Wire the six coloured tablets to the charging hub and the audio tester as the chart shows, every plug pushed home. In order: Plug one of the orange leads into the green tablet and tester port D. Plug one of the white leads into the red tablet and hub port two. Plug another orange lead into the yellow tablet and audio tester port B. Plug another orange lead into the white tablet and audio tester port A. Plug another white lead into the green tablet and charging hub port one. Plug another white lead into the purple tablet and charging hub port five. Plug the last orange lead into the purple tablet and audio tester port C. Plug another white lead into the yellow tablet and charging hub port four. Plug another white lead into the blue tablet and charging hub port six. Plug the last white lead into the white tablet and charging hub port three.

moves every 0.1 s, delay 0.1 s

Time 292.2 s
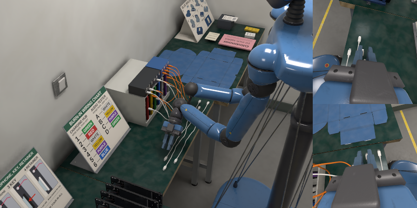C538 R565831702531565570591500459017e626796653 L512831586468564430409500541017e586795570

R501523502 L501524498500501500500
R501525502 L500525498
R501521501500500500500 L500521499500501500500
R501515500 L500515500
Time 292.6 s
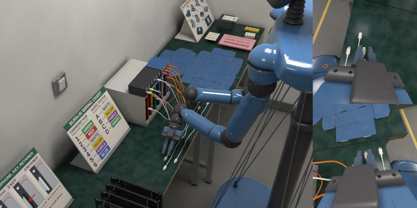C538 R566841703532564570591500459017e626796653 L512841586467564431410500543017e587796569

R500507500 L501507500
R500502500
hold
R500500500500500500483 L500501500500500499483
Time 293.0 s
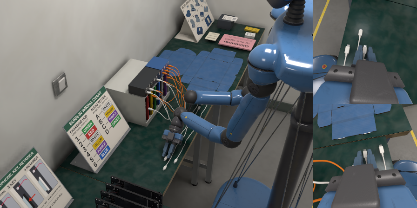C538 R566845703532564570591500459017e626796653 L512845586467564431410500543017e587795569

hold
hold
hold
L500501499500500500500
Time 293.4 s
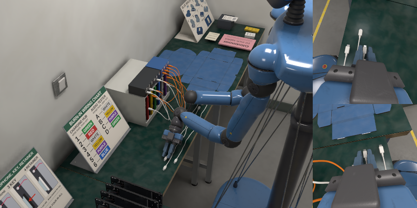C538 R566845703532564570591500459017e626796653 L512845586467564431410500543012e587795570

hold
hold
hold
R500490498 L503488500500501500500
R501479495500498500500 L507474502500504500500
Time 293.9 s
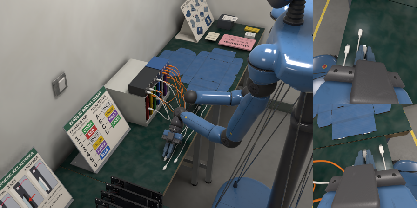C538 R566845703532564570591500458011e626796653 L512845586467564431410500543012e587795570

R503470492500494500500 L509465506500509500500
R504466490500490500500 L510462508500514500500
R502468490500487500500 L509465512499517500500
R499472492500485500500 L506473516499518500500
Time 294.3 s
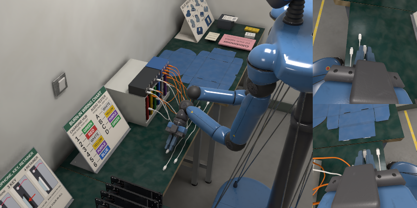C538 R567833700525565572594500467011e632797652 L516831588458565437417500555012e593797565

R497476493501485499500 L502480520500518501500
R497480495501485499500 L500485522500518500500
R496483496500485500500 L499489523500518500500
R496485496500485500500 L500492524500518500500
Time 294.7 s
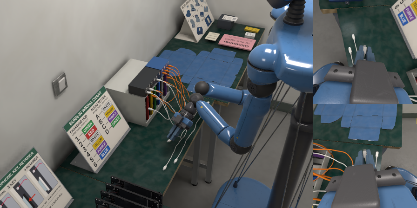C538 R566822697508564576599500490011e640798651 L517821596442565450435500576012e597798561

R496486496501485500500 L501494524500518500500
R495486496500485501500 L501495524500518500500
R495487497500485500500 L502496525500518500500
R494488497500485500500 L504497526500518500500
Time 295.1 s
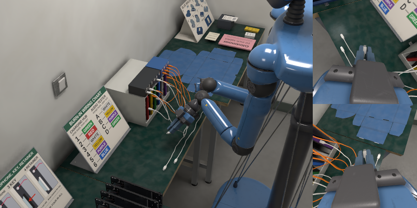C538 R563815695487565575599500516011e648798651 L518818609429564471462500592012e599798559

R494489497500485500500 L506498525500518500500
R494488497500485500500 L509499525501518500500
R493488497500485501500 L512500525501518500500
R493488496500485501500 L514502525500518500500
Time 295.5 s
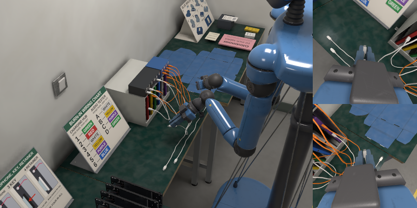C538 R561810693473565571593500536011e653798651 L520817619424564489485500599012e601798557

R492488496501485500500 L515503525500518500500
R490488496501485500500 L516503526501518500500
R489488496500485500500 L515504526501518500500
R488487495500485500500 L511504527500518500500
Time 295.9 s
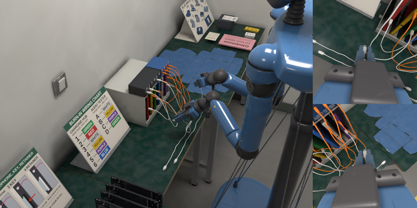C538 R557805692457564563582500557011e656798650 L527819630424564510513500599012e603799553

R485487495500485500500 L502503531500517500500
R483487495500485500500 L491503533500515500500
R480486495500485501500 L475502529500510500500
R478486494500485501500 L463501525
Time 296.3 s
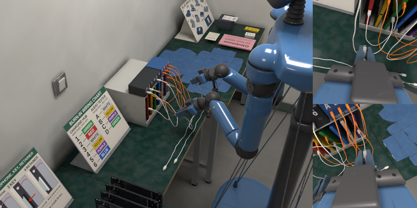C538 R551799689443564551567500574011e654798650 L528820644429564529538500593012e602798556

R476486495500486500500 L458500522
R474484497500487500500 L458499521
R473484500499489500500 L467499524500500500500
R474485504499492500500 L478499528
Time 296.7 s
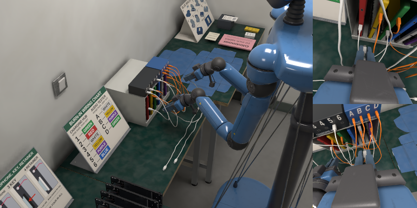C538 R540792687433564538549500587011e645798652 L510821654430564531541500591012e593796569

R479488505500495500500 L484499524
R486491505 L487499517
R493495503 L492499508
R497497501 L497499503
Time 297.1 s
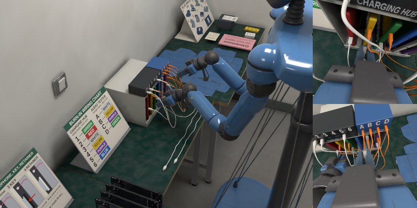C538 R531787689430564532542500591011e634797655 L502821665430564531541500591012e586793580

hold
L500499500
hold
hold
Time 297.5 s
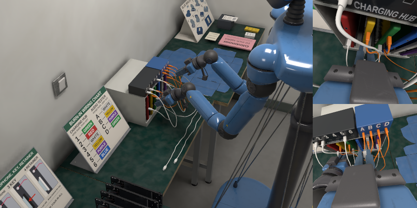C538 R530787689430564532542500591011e632797655 L501820666430564531541500591012e585792580

hold
hold
hold
hold
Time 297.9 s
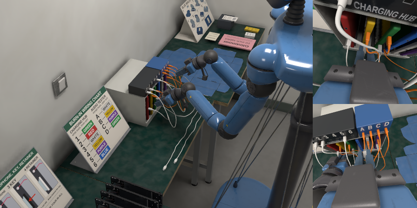C538 R530787690430564532542500591011e633797655 L501820666430564531541500591012e585792580

hold
hold
hold
hold
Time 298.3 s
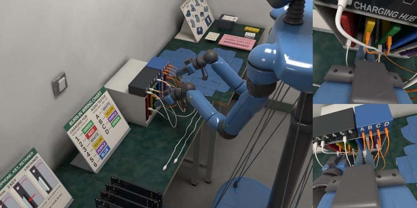C538 R530787690430564532542500591011e633797655 L501820666430564531541500591012e585792580

hold
L495499502
L491499503
R500500500 L491500504501500501500
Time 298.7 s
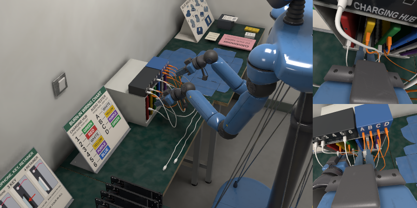C538 R530787690430564532542500591011e633797655 L500820666430564531541500591012e585792581

L493500503501500502500
L492499503501501503500
L490499504502501504500
L490499505503500504500
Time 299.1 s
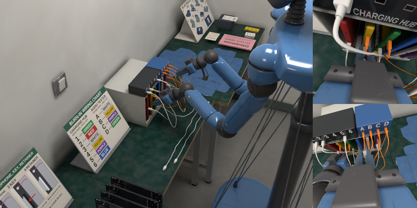C538 R530786689430564532542500591011e633797655 L498820667429563532542501591012e584792582

L489499506503500504500
hold
hold
hold
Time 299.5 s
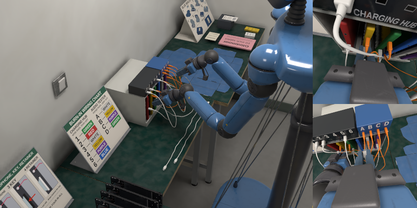C538 R530786689430564532542500591011e633797655 L497821667427560533542500591012e584792582

L495498503
L498498501501500502510
L499498501501500501509
hold
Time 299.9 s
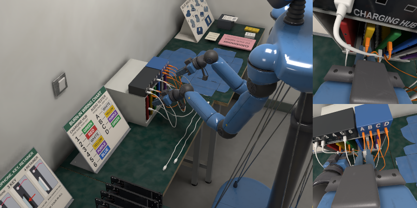C538 R530787690430564532542500591011e633797655 L497820667427560533542500591012e584792581

hold
L499499501
hold
hold
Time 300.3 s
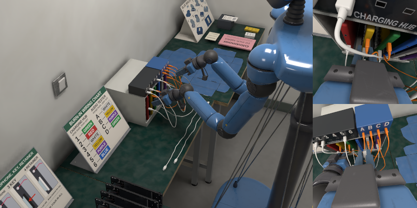C538 R530787690430564532542500591011e632797655 L497820667427559534542500591021e584792581

hold
hold
L510495496498500498500
L521491491497500495500
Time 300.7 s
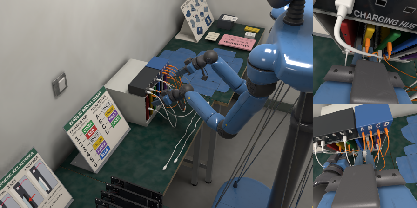C538 R530787690430564532542500591011e633797655 L498820667427560534542500591021e584792581

L531492486498500496500
L539496481499500498500
L544498479
L545500478500499499500
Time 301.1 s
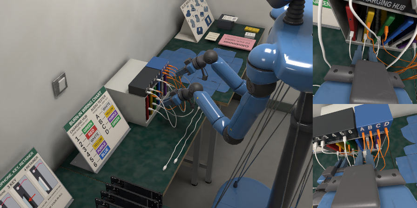C538 R530787690430564532542500591011e633797655 L513817660430564532542500591021e591795574

L543501475
R499500498 L538501471500498500500
R494500488 L523501464500494500500
R488500477 L506501456500491500500
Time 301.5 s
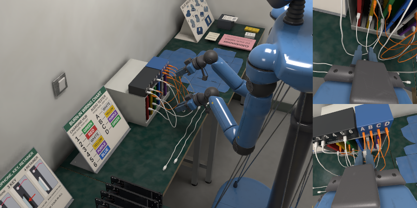C538 R529787689430564532542500591011e633797655 L531817648430564531540500592021e600798560

R483501466 L492501454499490500500
R479501459 L484500457499490500500
R474502463 L485500466500491500500
R471504473 L490500477500494500500
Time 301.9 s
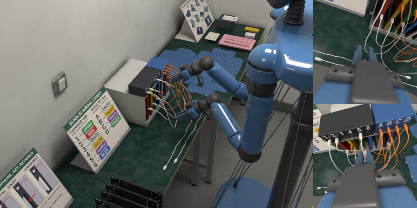C538 R521787673430564532542500591011e628796652 L527817629426564520526500597021e605798549

R470506490 L495500489500497500500
R471507506
R476504512 L500500500
R482501510
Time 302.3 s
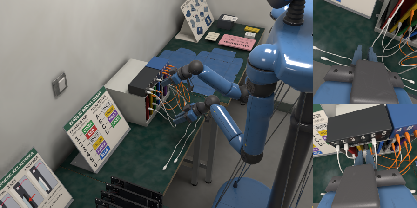C538 R508790670430564532542500591011e618794651 L525817625425564517522499598021e606798547

R490499506
R496499502
hold
hold
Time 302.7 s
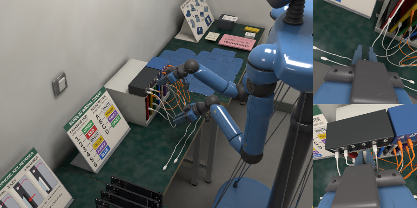C538 R504790672430564532542500591011e614792652 L525817625425564517522500598021e606798547

hold
hold
R500500500
hold
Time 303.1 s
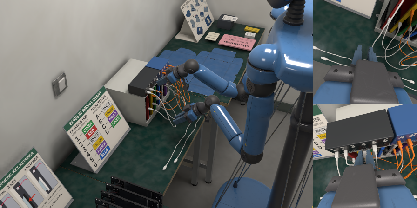C538 R504790672430564532542500591011e614792652 L525817625425564517522500598021e606798547

hold
hold
hold
R496500502
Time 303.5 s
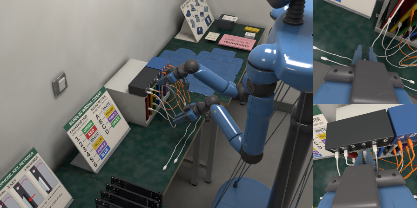C538 R504790672430564532542500591011e614792652 L525817625425564517522500598021e606798547

R493500504
R493500504501500501500
R494500503501500502500
R493499503501500503500
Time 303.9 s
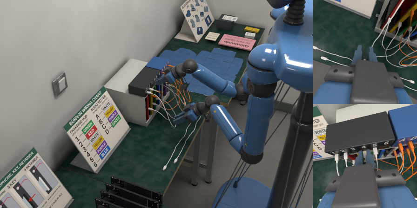C538 R502790673430564532542500591011e613791652 L525817625425564517522500598021e606798547

R491499504502500504500
R490499505502500505500
R490499505502500505500
R492498504
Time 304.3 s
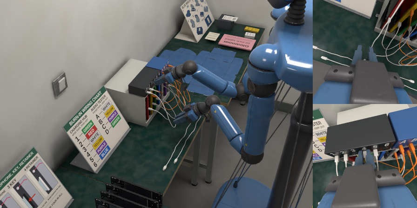C538 R501790674428561533542500591011e613792652 L526817625425564517522500598021e607798547

hold
hold
R492499504
hold
R493499504
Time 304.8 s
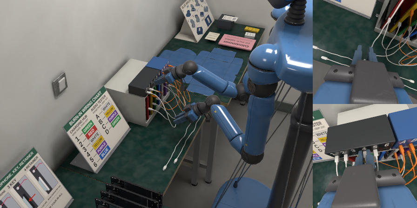C538 R501790674427560533542500591011e614792652 L526817625425564517522500598021e607798547

R496499502
R499499501500500501510
R500499500500500501509
hold
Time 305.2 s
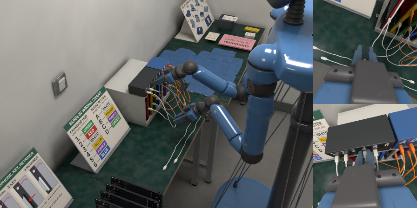C538 R501790674427560533541500591011e614792652 L525817625425564517522500598021e606798547

hold
hold
hold
hold
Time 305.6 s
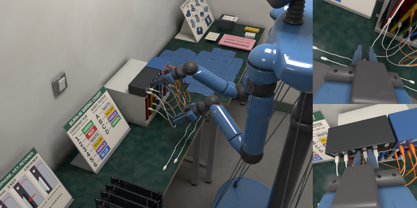C538 R500790674427559533542500591020e614792652 L525817625425564517522500598021e606798547

hold
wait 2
R511495495499500497500 L498501496500496500500
R523490490498500495496 L497502492500492500500
R534492484498500496500 L496503489500489500500
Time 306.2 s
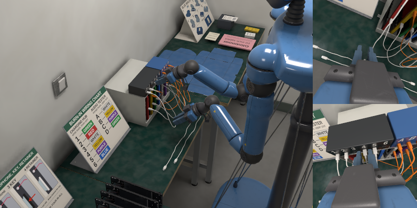C538 R505788672429562532542500591020e616793652 L524818623425564513516500599021e606798548

R543498481499502497500 L495504486500487500500
R548505486500507499500 L495505484500486500500
R547511492500511500500 L495505483499485500500
R541515500500515499500 L494505483499485500500
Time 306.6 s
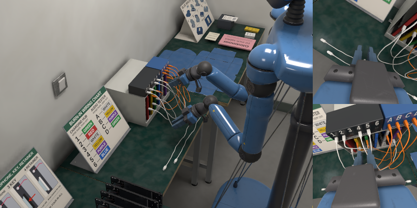C538 R523789666432564537548500588016e626796650 L522820617424564499498500600021e605798549

R534517506500518499500 L494505484500485500500
R529519509500519500500 L494505483500485500500
R527519510500519500500 L494505482500485500500
R526518510500519500500 L495505482500485500500
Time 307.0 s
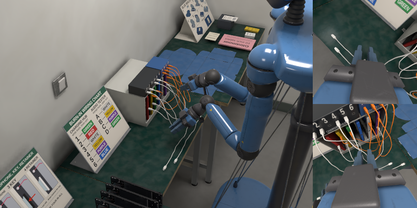C538 R538796669445564553569500572016e638798649 L520822610426564481475500597021e603799553

R525517511500518500500 L495505481500485500500
R524517511500518499500 L495505481500486500500
R522518510500519499500 L495505480500486500500
R519519510500519500500 L495505479499485500500
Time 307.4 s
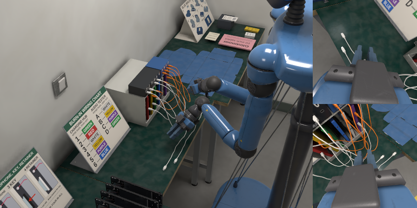C538 R549804674462564567587500549016e643798650 L517825601432564465454500589021e601798556

R517519510500518500500 L494505479499485500500
R515519511500518500500 L494505479500485500500
R513519511499519500500 L495505478500485500495
R512520510499519500500 L495504477500486500500
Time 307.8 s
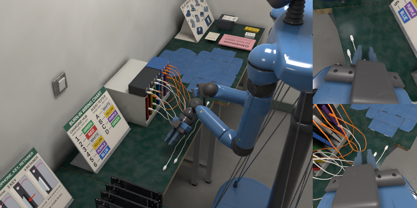C538 R556813679482564575597500523016e642798650 L515827591442564450434500575021e599798559

R510521510500518499500 L495504476500486500500
R508520510500518499500 L495505475500485500500
R507520510500518500500 L495505475500485500500
R507521510500518500500 L495504476500486500500
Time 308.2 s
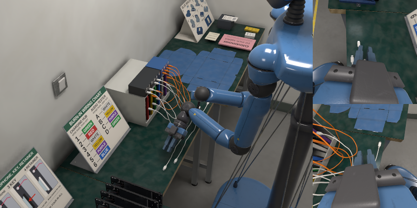C538 R560822683505564576600500494016e637798649 L512829580455564438419500558016e596798560

R507520509500517500500 L495504479500487500500
R505515507500513500500 L497503484500490500500
R503510504499509500500 L498501489500494500500
R502505502499505500500 L499500494500497500500
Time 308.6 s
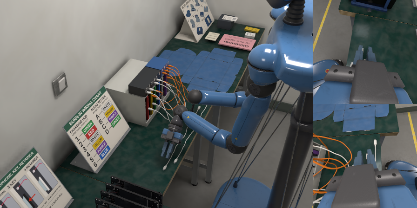C538 R563830687522564574596500471016e630797650 L511831572467565431410500543016e592797562

R501502501 L500500498
L500500500
R500500500500500500500
hold
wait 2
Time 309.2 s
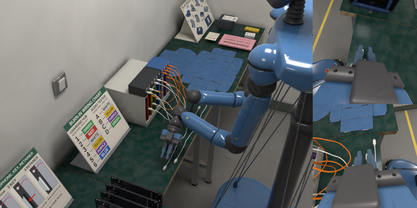C538 R563831687524564572595500468016e629796650 L510831571468565431409500542016e592797562

R500504500500500500504 L501508499500500500503
R500508501500499500500 L501517498
R501512502 L501523497500501500500
R501515502500499501500 L501525498
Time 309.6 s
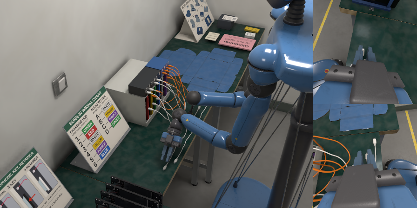C538 R563834688524564573595500469018e629796650 L510836570468564431409500542016e592797562

R501516502500498501500 L501521499500501500500
R501517501500498500500 L500515499500501500482
R501515501 L500508500
R501512500 L501502500
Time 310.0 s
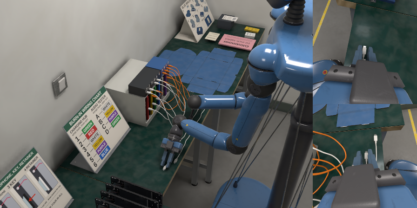C538 R564841688522564573596500471020e630797650 L511845570467564431410500543019e593797561

R500509500
R500506500
hold
R500501500
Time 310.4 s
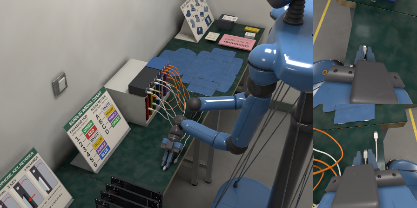C538 R564845688522564573596500471020e630797650 L511845570467564431410500543012e593797561

R500500500500500500480
hold
hold
hold
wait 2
